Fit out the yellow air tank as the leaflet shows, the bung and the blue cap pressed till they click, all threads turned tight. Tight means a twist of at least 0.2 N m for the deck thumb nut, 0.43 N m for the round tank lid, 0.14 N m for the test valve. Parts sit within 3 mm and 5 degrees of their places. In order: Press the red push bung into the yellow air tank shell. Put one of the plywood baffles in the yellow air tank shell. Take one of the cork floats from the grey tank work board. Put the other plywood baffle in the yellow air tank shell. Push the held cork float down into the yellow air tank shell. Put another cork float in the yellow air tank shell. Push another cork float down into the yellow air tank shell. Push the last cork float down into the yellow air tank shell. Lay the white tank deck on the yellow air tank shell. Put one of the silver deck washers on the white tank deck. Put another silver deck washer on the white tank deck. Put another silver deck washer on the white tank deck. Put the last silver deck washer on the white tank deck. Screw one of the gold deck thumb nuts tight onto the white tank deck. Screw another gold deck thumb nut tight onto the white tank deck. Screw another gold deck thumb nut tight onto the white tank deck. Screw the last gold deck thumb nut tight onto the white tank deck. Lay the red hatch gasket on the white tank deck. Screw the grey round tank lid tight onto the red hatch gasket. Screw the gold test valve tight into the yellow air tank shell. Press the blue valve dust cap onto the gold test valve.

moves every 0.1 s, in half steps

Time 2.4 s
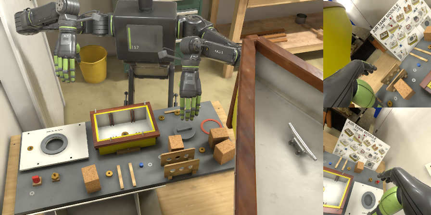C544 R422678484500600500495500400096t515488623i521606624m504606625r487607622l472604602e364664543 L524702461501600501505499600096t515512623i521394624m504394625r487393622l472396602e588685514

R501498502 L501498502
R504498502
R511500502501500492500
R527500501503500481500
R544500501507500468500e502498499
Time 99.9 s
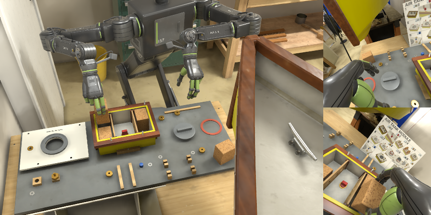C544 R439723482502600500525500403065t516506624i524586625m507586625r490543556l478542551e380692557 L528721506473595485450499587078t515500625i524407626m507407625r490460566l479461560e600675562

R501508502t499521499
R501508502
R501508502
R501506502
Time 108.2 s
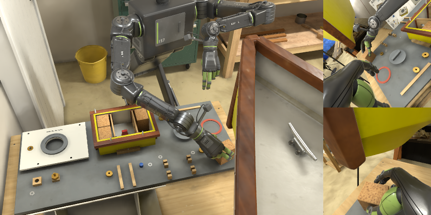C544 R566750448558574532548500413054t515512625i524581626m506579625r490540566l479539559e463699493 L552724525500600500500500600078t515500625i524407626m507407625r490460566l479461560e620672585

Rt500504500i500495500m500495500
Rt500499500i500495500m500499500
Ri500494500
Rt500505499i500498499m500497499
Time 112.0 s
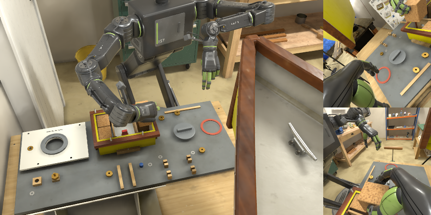C544 R485720474484574565597500524048t515514624i523576626m507577626r490543556l478542551e431691497 L551724525500600500501500600078t515500625i524407626m507407625r490460566l479461560e620672585

hold
hold
hold
R501500504
R501504504
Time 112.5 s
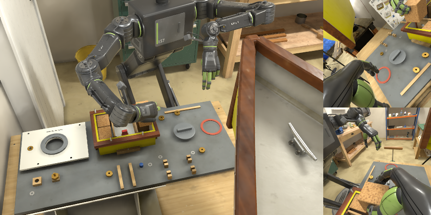C544 R485720474484574565597500525048t515514624i523576626m507577626r490543556l478542551e431691497 L551724525500600500500500600078t515500625i524407626m507407625r490460566l479461560e620672585

R502508503500502500500
R502508503
R501508504
R501508504
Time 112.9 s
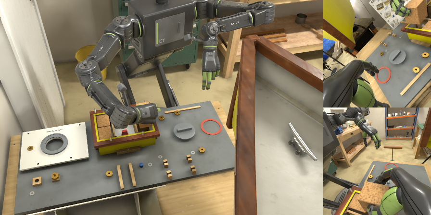C544 R485723474484574565597500524048t515514624i523576626m507577626r490543556l478542551e431692497 L551724525500600500500500600078t515500625i524407626m507407625r490460566l479461560e620672585

R501508504498502501500e499494498
R502508503e498496501
R501508504t502520497i500491498m499489497
R502508503
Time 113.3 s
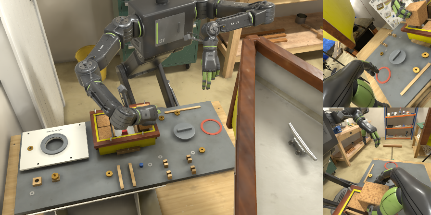C544 R485725474484575565597500523048t515514624i524576626m506577625r490543556l478542551e430692497 L551724525500600500501500600078t515500625i524407626m507407625r490460566l479461560e620672585

R501508502
R502508503
R501508504
R500506503
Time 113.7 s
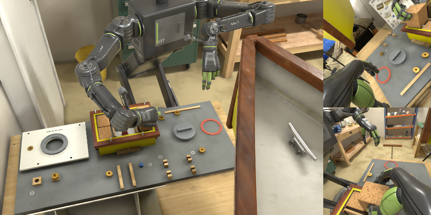C544 R485728474484575565597500523048t515514624i524576625m506576625r490543556l478542551e430693497 L551724525500600500500500600078t515500625i524407626m507407625r490460566l479461560e620672585

R500506503
R501506504
R501508504
R501508502
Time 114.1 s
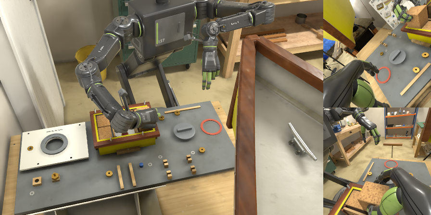C544 R485730475485575565597500523048t516514624i524576625m506576625r490543556l478542551e430694497 L551724525500600500500500600078t515500625i524407626m507407625r490460566l479461560e620672585

R501508502
R500498503
hold
hold
